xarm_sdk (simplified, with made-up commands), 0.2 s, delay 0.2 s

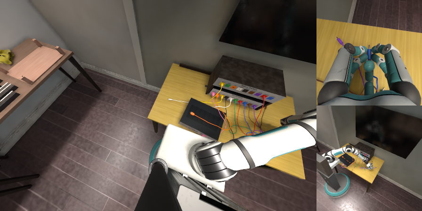R 474 -637 847, 9 -69 -71, -67 49 -55, 20, tips 0 -23 147, 22 -7 147, 9 7 144, 12 -17 93, -9 -6 143. Base. Camera -1 206 1638, 39 16 -91, 37 -93 0
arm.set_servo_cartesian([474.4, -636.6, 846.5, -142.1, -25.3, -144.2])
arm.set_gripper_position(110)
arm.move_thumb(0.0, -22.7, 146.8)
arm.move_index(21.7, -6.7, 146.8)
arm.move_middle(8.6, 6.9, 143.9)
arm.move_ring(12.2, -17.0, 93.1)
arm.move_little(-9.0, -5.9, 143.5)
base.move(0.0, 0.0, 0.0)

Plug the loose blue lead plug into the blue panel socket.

arm.set_servo_cartesian([478.1, -588.6, 905.1, -146.3, -23.8, -127.1])
arm.set_gripper_position(29)
arm.move_thumb(0.0, -22.6, 146.8)
arm.move_index(21.2, -6.0, 146.0)
arm.move_middle(-3.4, -3.3, 134.6)
arm.move_ring(12.0, -16.7, 93.6)
arm.move_little(4.4, 2.4, 133.0)
base.move(-0.1, 0.1, 0.0)
